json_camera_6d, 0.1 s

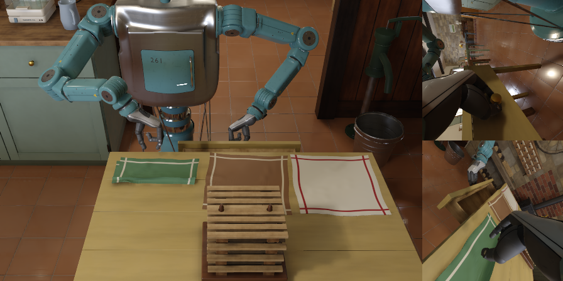R -199 18 1428, -1 91 40, 100 1 0, 16, tips 15 25 124, 15 69 125, 6 43 74. L 105 34 1663, -1 99 -11, 100 1 0, 1, tips 15 -35 123, 16 -57 124, 7 -45 63. Base. Camera 1779, 0 -78 -62
{"right": {"position": [-0.199, 0.018, 1.428], "rotation": [0.005, -0.405, 0.914, 1.000, 0.012, -0.001], "gripper": 0.016, "thumb": [0.015, 0.025, 0.124], "index": [0.015, 0.069, 0.125], "middle": [0.006, 0.043, 0.074]}, "left": {"position": [0.105, 0.034, 1.663], "rotation": [0.001, 0.114, 0.993, 1.000, 0.006, -0.002], "gripper": 0.001, "thumb": [0.015, -0.035, 0.123], "index": [0.016, -0.057, 0.124], "middle": [0.007, -0.045, 0.063]}, "base": [0.000, 0.000, 0.000]}

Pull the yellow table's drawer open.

{"right": {"position": [-0.199, 0.017, 1.428], "rotation": [0.005, -0.404, 0.915, 1.000, 0.012, 0.000], "gripper": 0.017, "thumb": [0.015, 0.026, 0.124], "index": [0.015, 0.069, 0.125], "middle": [0.006, 0.043, 0.074]}, "left": {"position": [0.104, 0.022, 1.677], "rotation": [0.001, 0.114, 0.994, 1.000, 0.005, -0.002], "gripper": 0.000, "thumb": [0.017, -0.044, 0.120], "index": [0.017, -0.050, 0.121], "middle": [0.007, -0.045, 0.063]}, "base": [0.000, 0.000, 0.000]}
